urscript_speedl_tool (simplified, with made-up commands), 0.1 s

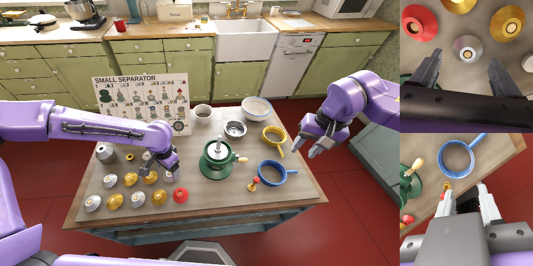R 321 407 276, -1 100 0, 91 1 -41, 40. L -123 558 288, 0 100 -1, -78 0 63, 75. Base. Camera 641, 0 76 65, 100 0 0

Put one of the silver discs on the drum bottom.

right: speedl(in_tool([0.000, 0.000, 0.000, 0.00, 0.00, 0.00]), a=5)
right: rq_move(148)
left: speedl(in_tool([0.000, 0.000, 0.000, 0.00, 0.00, 0.00]), a=5)
left: rq_move(52)
set_base([0.000, 0.000, 0.00])
